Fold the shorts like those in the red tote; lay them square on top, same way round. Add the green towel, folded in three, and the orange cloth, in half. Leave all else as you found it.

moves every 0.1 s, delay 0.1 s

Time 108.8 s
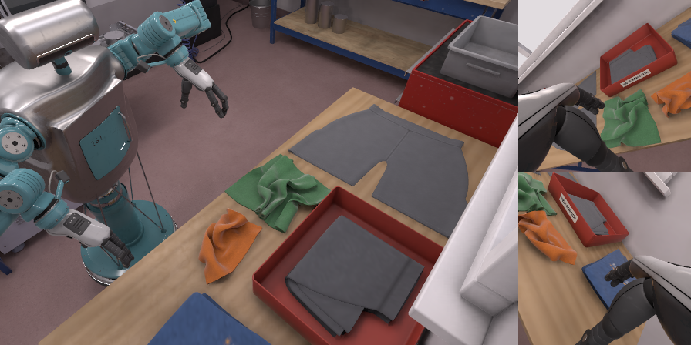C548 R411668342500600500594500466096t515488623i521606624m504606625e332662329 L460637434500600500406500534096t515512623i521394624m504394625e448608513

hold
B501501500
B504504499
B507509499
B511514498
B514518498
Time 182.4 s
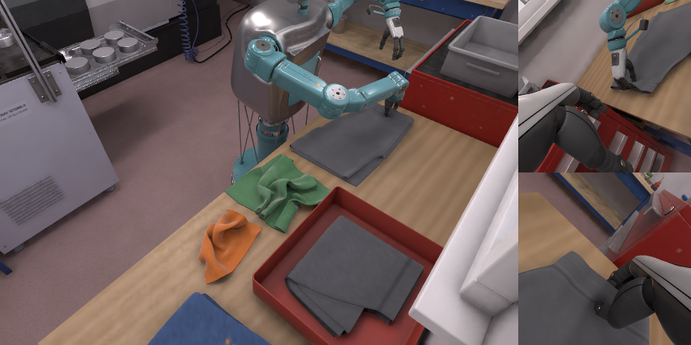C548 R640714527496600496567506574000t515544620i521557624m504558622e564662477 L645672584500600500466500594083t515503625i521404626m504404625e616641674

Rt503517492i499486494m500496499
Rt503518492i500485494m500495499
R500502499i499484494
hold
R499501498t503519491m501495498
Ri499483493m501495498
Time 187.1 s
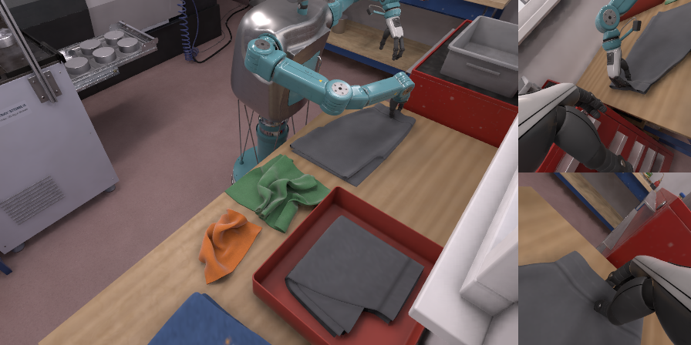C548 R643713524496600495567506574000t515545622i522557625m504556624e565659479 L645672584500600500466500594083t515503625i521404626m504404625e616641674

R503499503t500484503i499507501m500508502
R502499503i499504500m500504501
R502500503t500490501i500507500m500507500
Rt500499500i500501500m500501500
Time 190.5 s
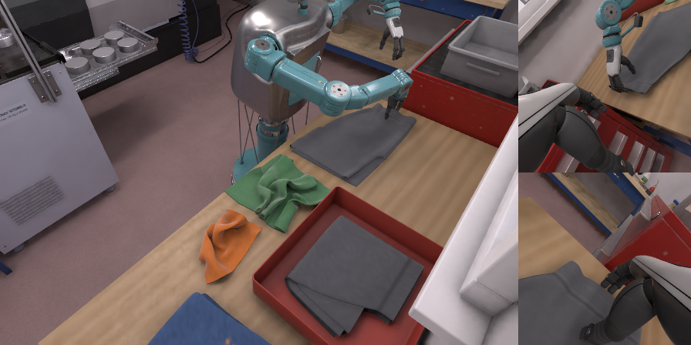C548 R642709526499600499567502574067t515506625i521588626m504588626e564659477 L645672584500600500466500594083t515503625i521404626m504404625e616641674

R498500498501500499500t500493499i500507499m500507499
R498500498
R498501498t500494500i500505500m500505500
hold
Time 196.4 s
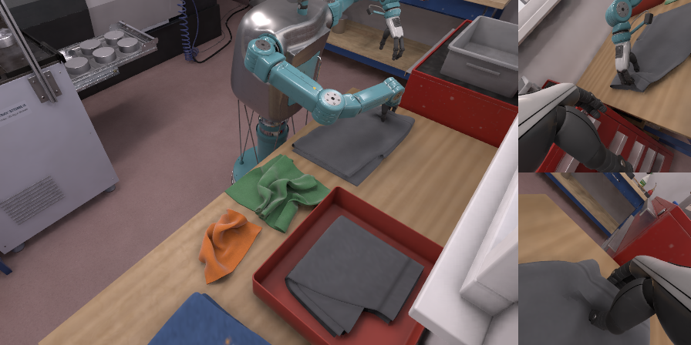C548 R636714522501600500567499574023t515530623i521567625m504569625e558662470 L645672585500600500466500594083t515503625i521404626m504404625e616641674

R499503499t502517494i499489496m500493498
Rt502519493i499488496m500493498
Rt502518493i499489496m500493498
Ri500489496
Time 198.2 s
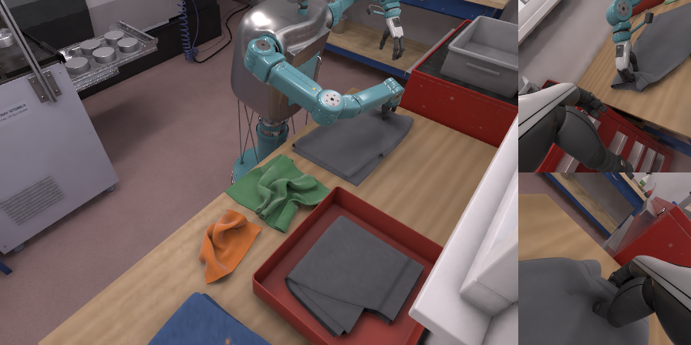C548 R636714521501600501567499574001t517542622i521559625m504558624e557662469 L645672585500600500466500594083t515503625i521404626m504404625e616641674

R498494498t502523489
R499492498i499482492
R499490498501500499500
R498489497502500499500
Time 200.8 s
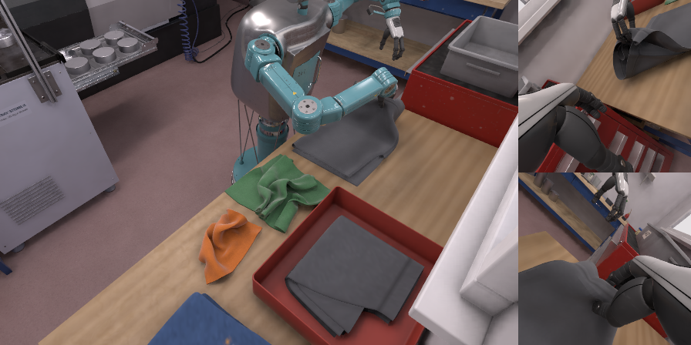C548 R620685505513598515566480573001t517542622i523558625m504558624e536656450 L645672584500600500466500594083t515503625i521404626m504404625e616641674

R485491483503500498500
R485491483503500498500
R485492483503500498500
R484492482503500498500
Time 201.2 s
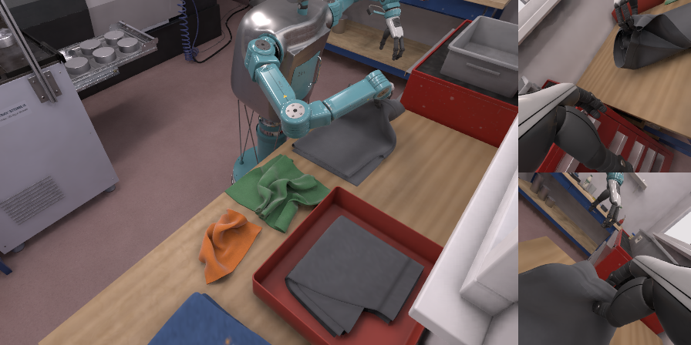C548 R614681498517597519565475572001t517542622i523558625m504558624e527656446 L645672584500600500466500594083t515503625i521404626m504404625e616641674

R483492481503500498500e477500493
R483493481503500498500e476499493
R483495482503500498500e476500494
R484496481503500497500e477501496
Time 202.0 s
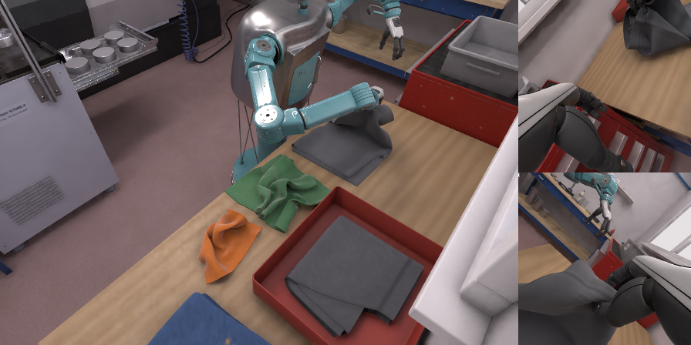C548 R600676484524593527562464569001t517542622i523558625m504558625e508658442 L645672584500600500466500594083t515503625i521404626m504404625e616641674

R484503482503500498500
R485505482503500498500
R485507483503500498500
R485509483503500498500
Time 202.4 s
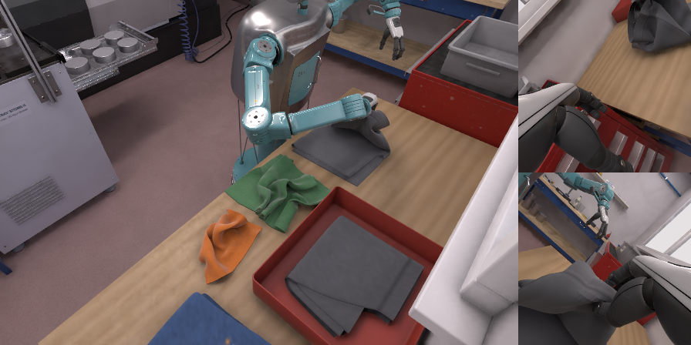C548 R594677476527591531561459568001t517542622i523558625m504558625e499659442 L645672584500600500466500594083t515503625i521404626m504404625e616641674

R485510482503500497500
R485511482503500497500
R485513483503500498500e483500502
R486513484502500498500
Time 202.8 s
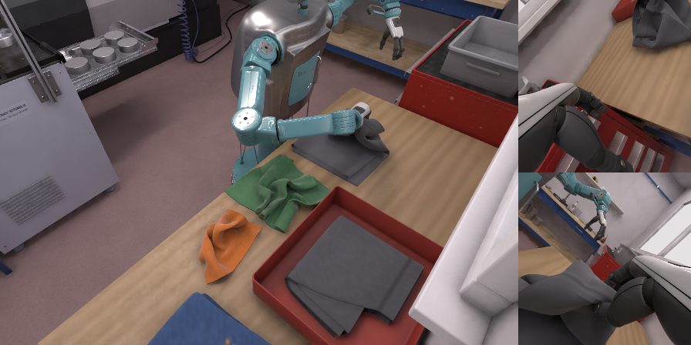C548 R587681469531588535559453566001t517542622i523558625m504558625e491661443 L645672584500600500466500594083t515503625i521404626m504404625e616641674

R491508490501500499500
hold
R500500500
hold
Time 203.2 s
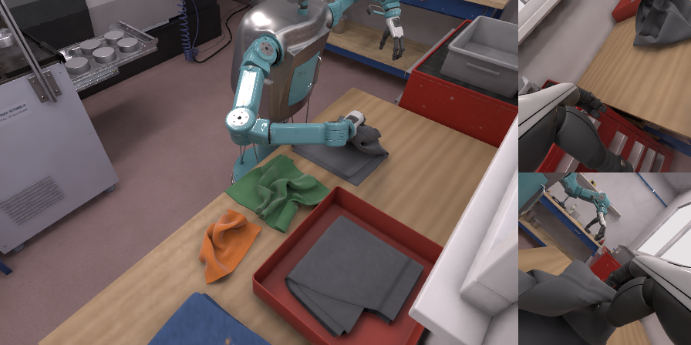C548 R583685465533587536558451565001t517542622i523558625m504558625e487661444 L645672584500600500466500594083t515503625i521404626m504404625e616641674

hold
hold
R500500500
hold
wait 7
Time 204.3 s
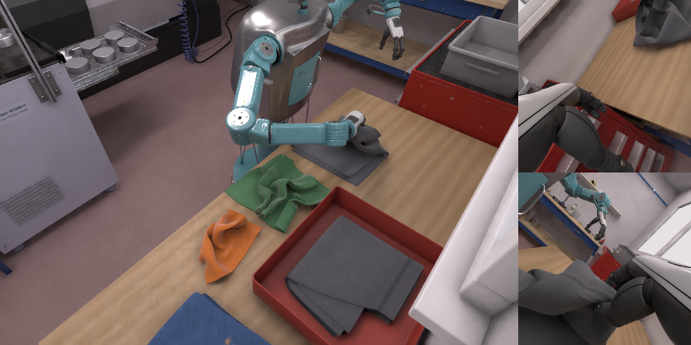C548 R583685465533587536559451565001t517542622i523558625m504558625e487661444 L645672584500600500466500594083t515503625i521404626m504404625e616641674

hold
R495504495501500499500
R491509489502500498500
R489511487502500498500
R489511488502500499500
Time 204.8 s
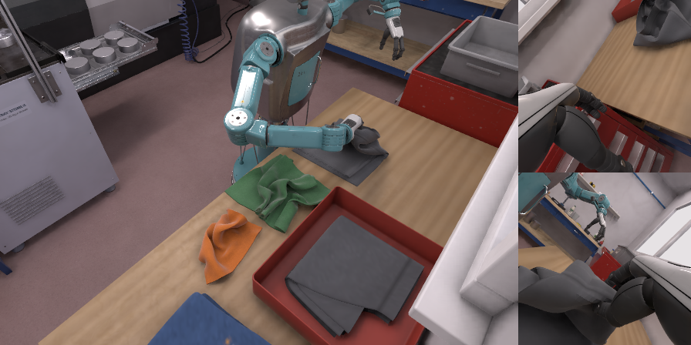C548 R581687462534586538558449564001t517542622i523558625m504558625e486662444 L645672584500600500466500594083t515503625i521404626m504404625e616641674

R490511488502500499500
R490511488502500499500
R491511489502500498500
R491511490
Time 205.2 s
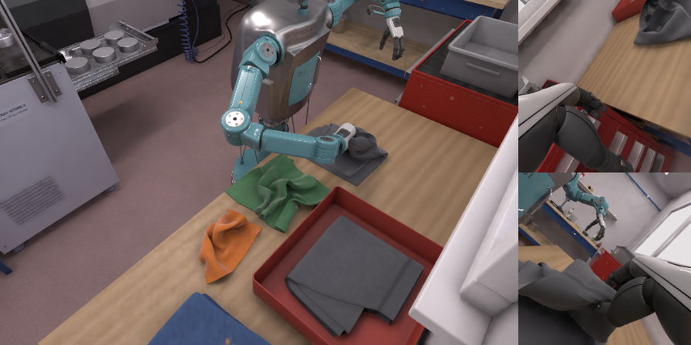C548 R577692458536584540557446562001t517542622i523558625m504558625e483663446 L645672584500600500466500594083t515503625i521404626m504404625e616641674

R491512490501500499500
R492512490
R492512491501500499500
R492512491
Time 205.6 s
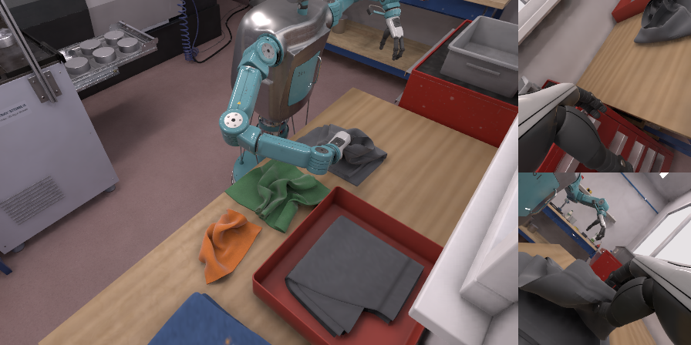C548 R573697454537583541556444562001t517542622i523558625m504558625e481664446 L645672584500600500466500594083t515503625i521404626m504404625e616641674

R492512491501500500500
R493512492501500500500
R494512493501500499500
R494512493
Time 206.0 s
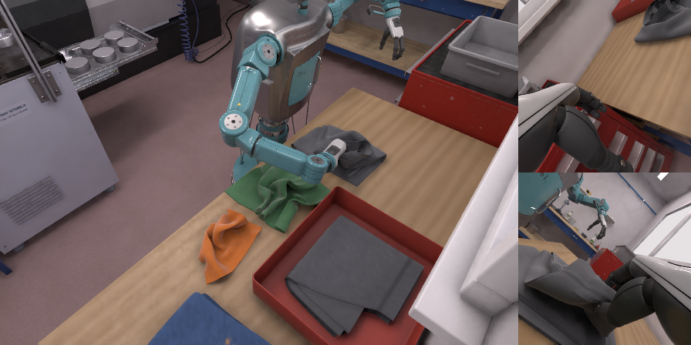C548 R570702450538582543555443561001t517542622i523558625m504558625e481666447 L645672584500600500466500594083t515503625i521404626m504404625e616641674

R496508495
hold
hold
hold
hold
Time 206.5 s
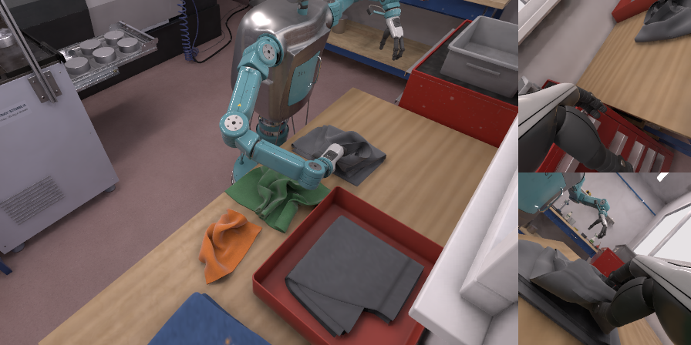C548 R569704449539582543555442561001t517542622i523558625m504558625e481667448 L645672584500600500466500594083t515503625i521404626m504404625e616641674

hold
R500499500499500501500t501520491i497483493m501492497
R500499500498500502500t501518492i497485494m501493497
R500500501497500503500t500512495i498489496m501495498
R500500501496500503500t499500500i500496499m500500499
R500500501496500503500t499491502i501503500m500504500
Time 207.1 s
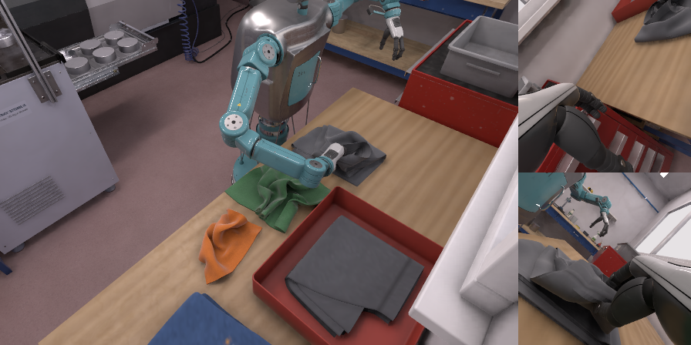C548 R569704449536584541556445562001t516542622i521559625m504558625e481667447 L645672584500600500466500594083t515503625i521404626m504404625e616641674

R501499500496500503500t499491502i500502500m500503500
R501499500496500503500t499487501i500507500m500507500
R500499500496500503500t499492500i500503500m500502500e500493498
R500500501497500503500t500491500i500506500m500505500
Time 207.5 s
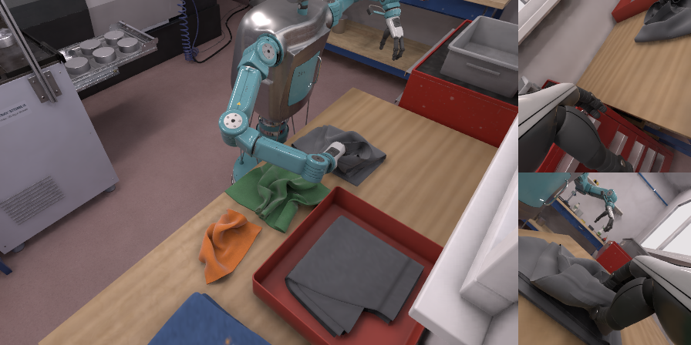C548 R569704449533588536559452565015t515532624i521562625m504562625e481665447 L645672584500600500466500594083t515503625i521404626m504404625e616641674

R500500501497500503500t500498500i500502500m500502500
R501501501496500504500t500497500i500506500m500506500
R501500500494500505500t500499500i500503500m500503500
R501500501494500506500t500496500i500506500m500506500
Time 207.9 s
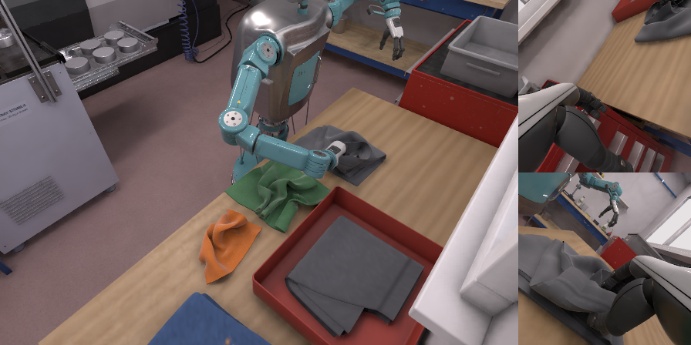C548 R569705449528591531561458567026t515525624i521567625m504567625e481663446 L645672584500600500466500594083t515503625i521404626m504404625e616640674

R500500500494500505500t500498500i500502500m500503500
R500501500494500505500t500494500i500505500m500506500
R500501500494500505500t500497500i500502500m500502500
R500501500494500505500t500494500i500506500m500506500
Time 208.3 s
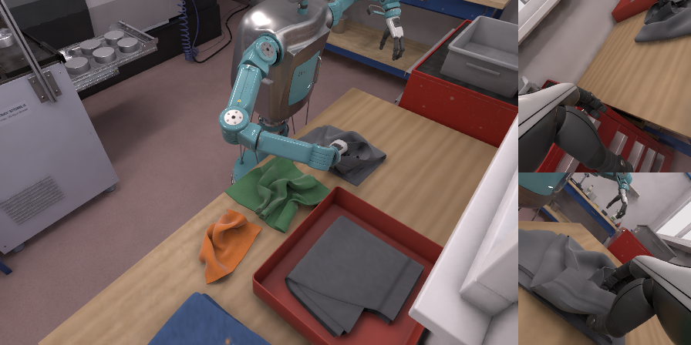C548 R569705449521595523564469570035t515522624i521572625m504572625e481661446 L645672584500600500466500594083t515503625i521404626m504404625e616640674

R500501500494500505500t501498500i500502500m500502500
R500500499494500506500t501494500i500506500m500506500
R500501500494500506500t500498500i500502500m500502500
R500500500494500505500t500494500i500506500m500506500
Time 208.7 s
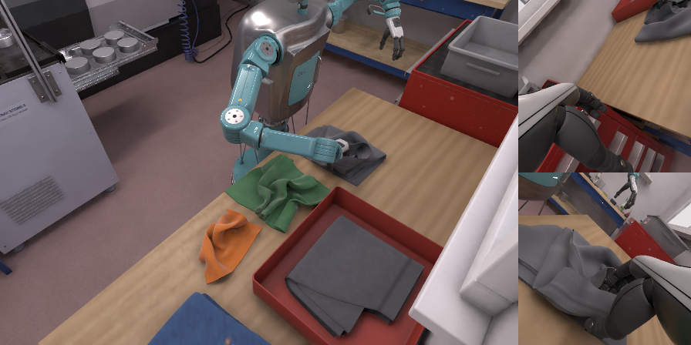C548 R568706448513598515566480573045t515517624i521576625m504577625e483660445 L645672584500600500466500594083t515503625i521404626m504404625e616640674

R500500500494500505500t500498500i500502500m500502500
R500500499494500505500t500493500i500507500m500506500
R500500499494500505500t500498500i500502500m500501500
R500500500494500505500t500493500i500507500m500506500
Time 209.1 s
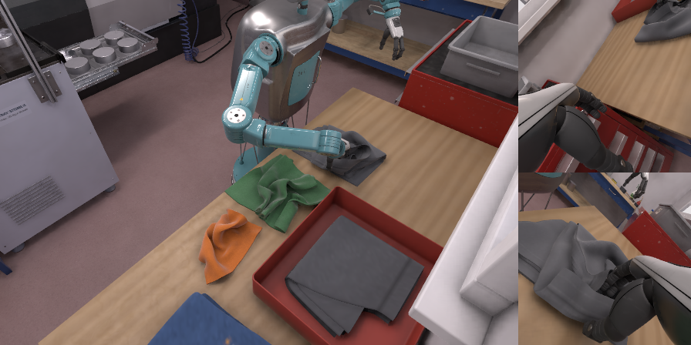C548 R568706448505600506567492574054t515512624i521581625m504582625e484659444 L645672584500600500466500594083t515503625i521404626m504404625e616640674

R500500500494500505500t500498500i500502500m500502500
R499500499494500505500t500493500i500507500m500507500
R499500498494500505500t500498500i500502500m500502500
R499500499494500506500t500493500i500506500m500507500
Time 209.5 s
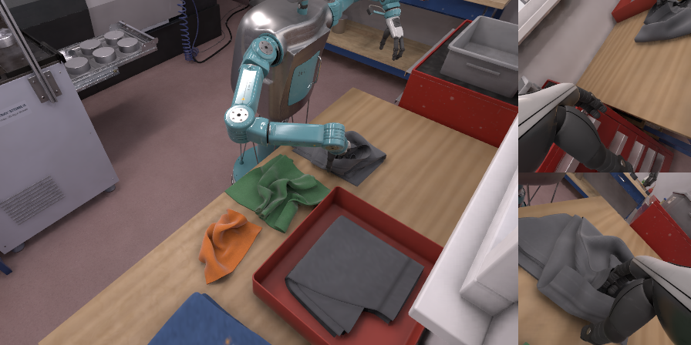C548 R568706447498600498567503574064t515507624i521587625m504587625e486658444 L645672584500600500466500594083t515503625i521404626m504404625e616640674

R499500499493500506500t500498500i500502500m500502500
R499500498493500505500t500493500i500506500m500507500
R498500497494500505500t500497500i500502500m500502500
R498500497494500505500t500493500i500506500m500507500
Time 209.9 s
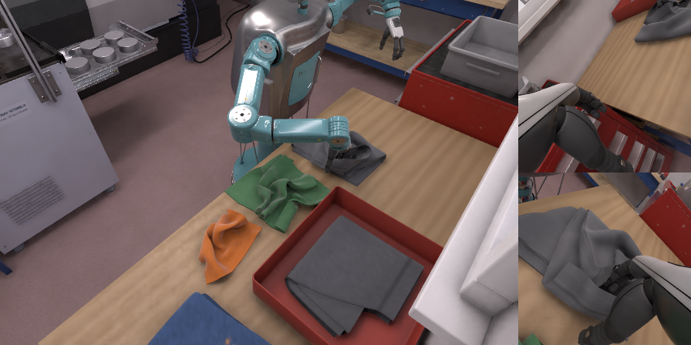C548 R567706446490599488567516573075t515502624i521592625m504592625e489658443 L645672584500600500466500594083t515503625i521404626m504404625e616640674

R498500497495500505500
R497500495497500503500m500504500
R494500493
R491501490
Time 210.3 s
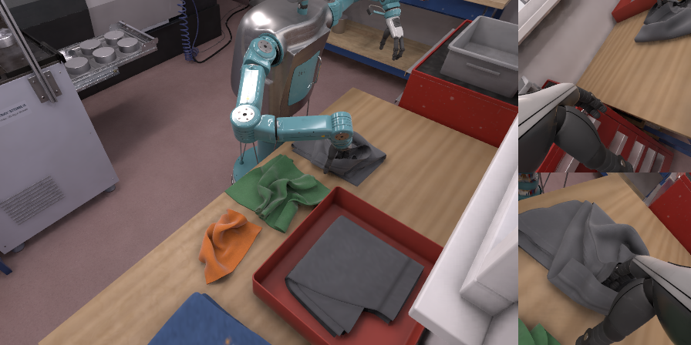C548 R566706444483597482565525572088t515495624i522598625m504598625e491657443 L645672585500600500466500594083t515503625i521404626m504404625e616640674

R490501488e491494500
R489501486
R488501485
R487501485
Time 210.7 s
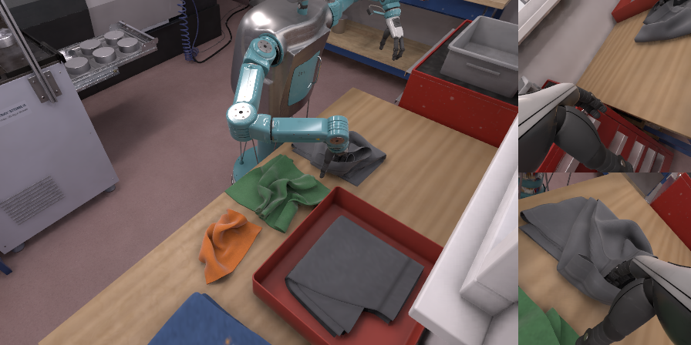C548 R562706440483597482565525572088t515495624i522598625m504599625e487656443 L645672584500600500466500594083t515503625i521404626m504404625e616640674

R487501486
R488501487
R488500486
R489500486
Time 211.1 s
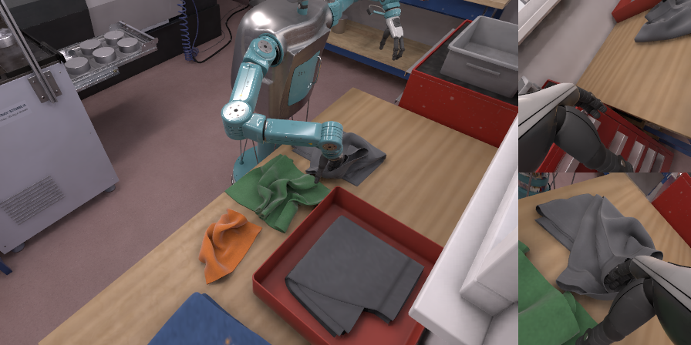C548 R556707434483597482565525572089t515495624i521598625m504599625e484655443 L645672585500600500466500594083t515503625i521404626m504404625e616640674

R489500486
R489500487
R489499487
R490499488
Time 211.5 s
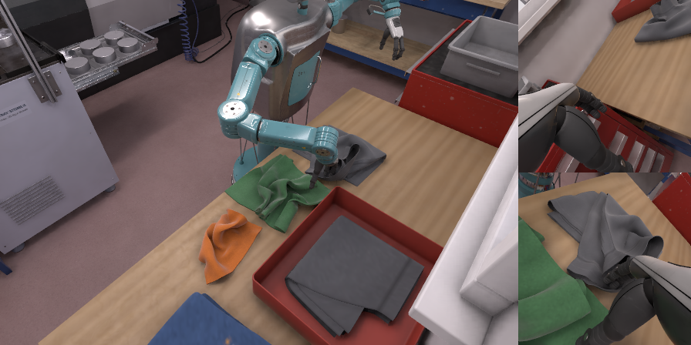C548 R551706428483597482565525572089t515495624i521598625m504599625e481654444 L645672584500600500466500594083t515503625i521404626m504404625e616640674

R491499489
R492497491
R493493493
R494488493
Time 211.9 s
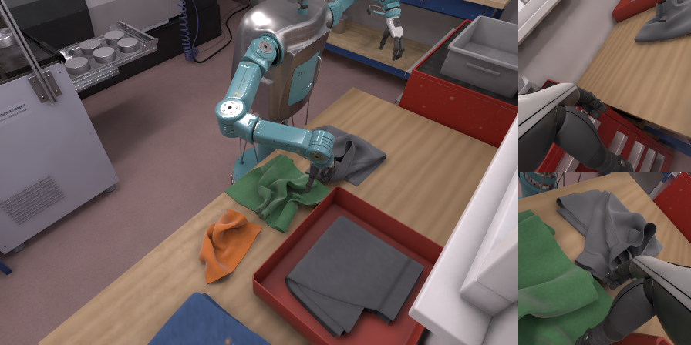C548 R547706424483597482565525572089t515495624i521598625m504599625e479653444 L645672584500600500466500594083t515503625i521404626m504404625e616640674

R495483494
R496479495
R496479495
R497487497
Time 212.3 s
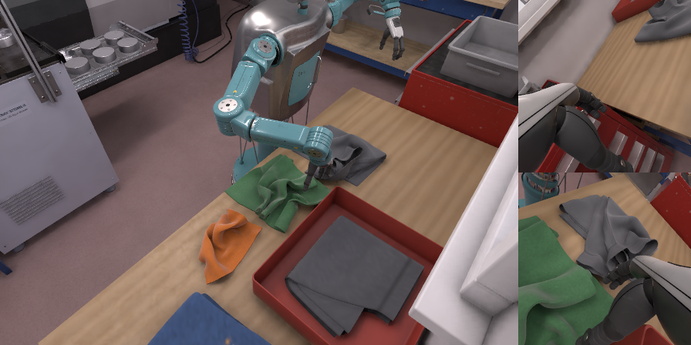C548 R545699421483597482565525572089t515495624i521598625m504599625e479651444 L645672584500600500466500594083t515503625i521404626m504404625e616640674

R499495499
hold
hold
hold
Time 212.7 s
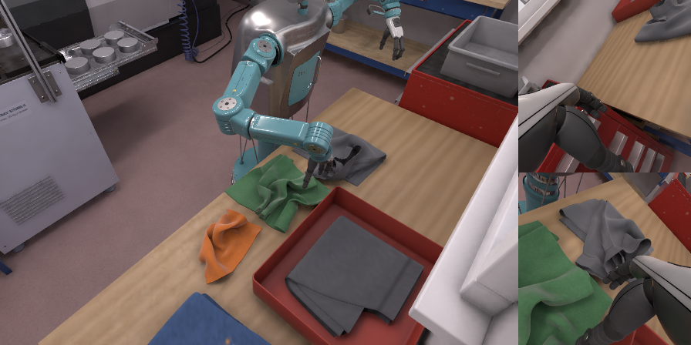C548 R544696421483597482565525572089t515495624i521598625m504599625e479650444 L645672584500600500466500594083t515503625i521404626m504404625e616640674

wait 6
R505492504501500499500t500502500i500499500m500499500
R511484509502500498500t500509501i499494501m500496500
R514480512502500498500t500504500i500496500m500495500
R514481512503499498500t500507501i500495501m500497501
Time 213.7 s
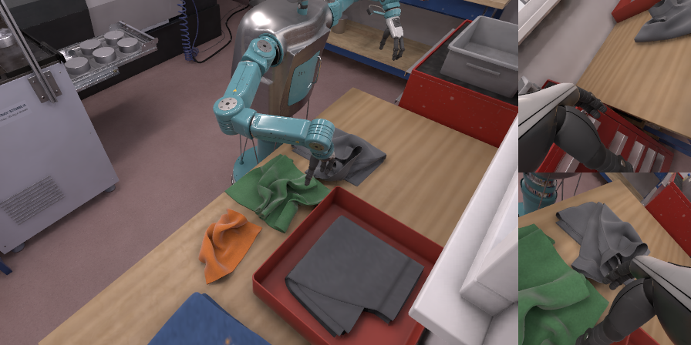C548 R547692422485597483566523572085t515497625i521597626m504598625e480650444 L645672584500600500466500594083t515503625i521404626m504404625e616640674

R514483512503499498500t500498499i500501499m500498500
R514486512503500498500t500502499i500497499m500495500
R515490512503500497500t500501499i500498499e507497498
R516493512503500497500t500504500i500495500m500495500
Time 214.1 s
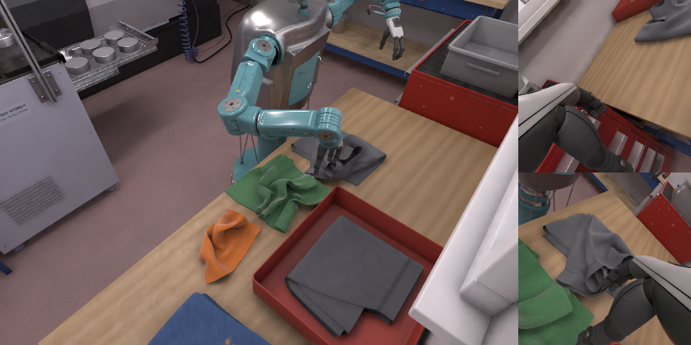C548 R553685427488598487566518573077t515501625i521593625m504593625e484649443 L645672584500600500466500594083t515503625i521404626m504404625e616640674

R516496514503500498500t500504500m500499500
R517499515503500498500t500512501i500491501m500496500
R519500515503501497500t500504500i500496500m500496500
R520501517503500497500t500507500i500495500
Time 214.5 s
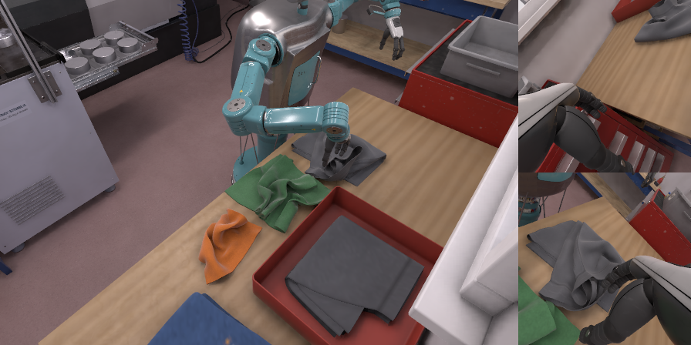C548 R560683433491599491566513574066t515507625i521587626m504589625e487649442 L645672584500600500466500594083t515503625i521404626m504404625e616641674

R521500518502500498500t500499500i500500499
R522500518502500498500t500503500i500497500m500495500
R522500518503500497500i500498500m500499500
R522500518503500497500t500509499i500493500m500497500
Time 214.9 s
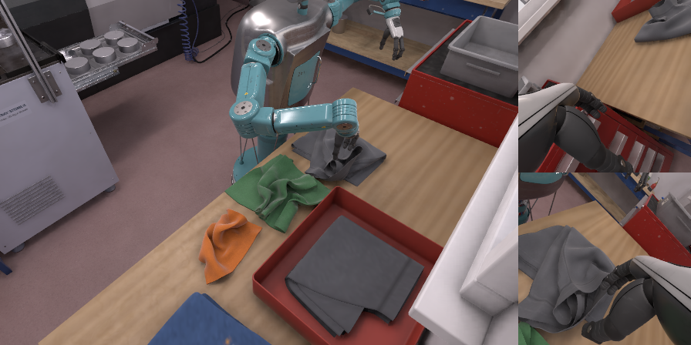C548 R569683440494600494567508574058t515511625i521583625m504585625e493651441 L645672584500600500466500594083t515503625i521404626m504404625e616641674

R521500518503500497500t500501500i500498500m500498500
R521500517503500497500t500504500i500495500m500495500
R519500517503500498500m500495500e513501500
R518500516503500498500t500504500i500495500m500495500
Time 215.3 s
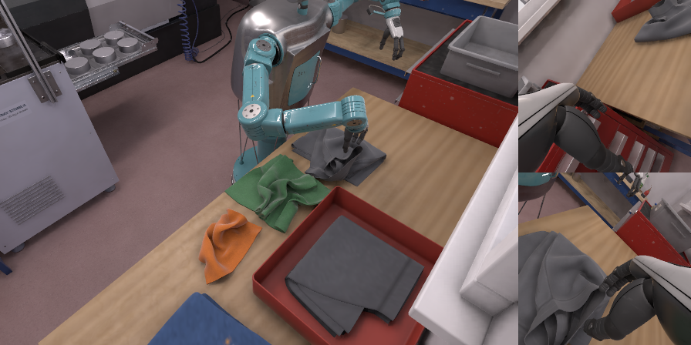C548 R578684448498600498567502574049t515516625i521578625m504581625e499654441 L645672584500600500466500594083t515503625i521404626m504404625e616641674

R516500514503500497500t500504500m500495500
R515501512503500497500t500504500i500497500m500498500
R512500510502500497500t501513498i500491499m500495499
R510500509502500498500t500503500i500497500m500496500
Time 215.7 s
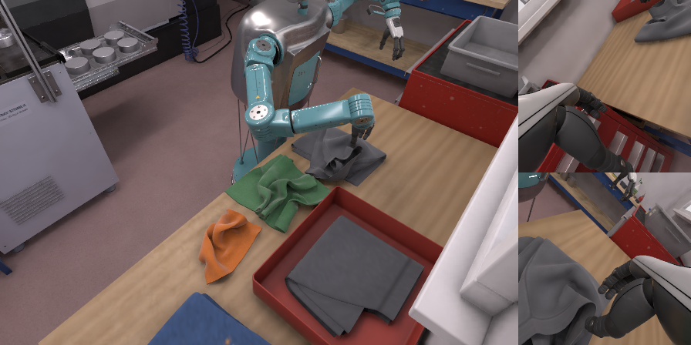C548 R585684454502600503567497574039t515520625i521573625m504575625e503655441 L645672584500600500466500594083t515503625i521404626m504404625e616640674

R507502507t500505499i500496499m500497499
R506505506501500499500t500509498i500493499m500495499
R505508505t500498500i500501500m500500501
R504511505t500503500i500498500m500499500
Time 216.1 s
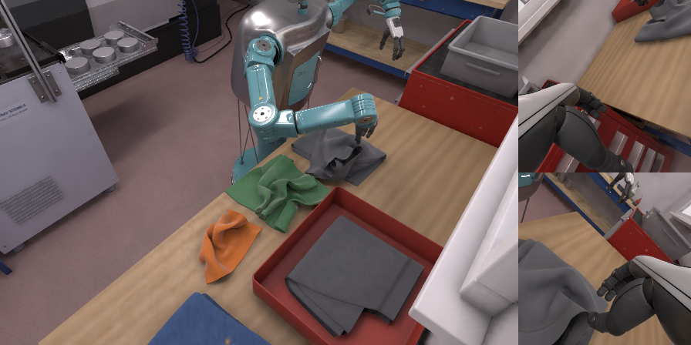C548 R589685457504600504567494574026t515528623i521567625m504571624e506656441 L645672584500600500466500594083t515503625i521404626m504404625e616640674

R503513503t499495502i500503501m500500501
R502513502t500501500i500499500m500499500
R501509501t501508498i500495499m500496499
Rt500498500i500501500m500498500
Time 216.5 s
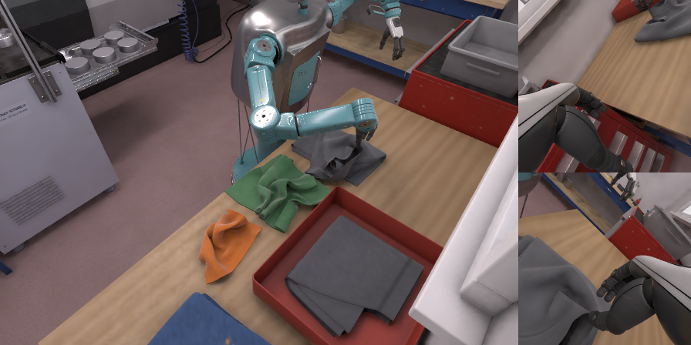C548 R591689458504600505567494574026t515527624i521567625m504570625e506658442 L645672584500600500466500594083t515503625i521404626m504404625e616640674

hold
hold
R500503499501500499500
R500507499502500498500
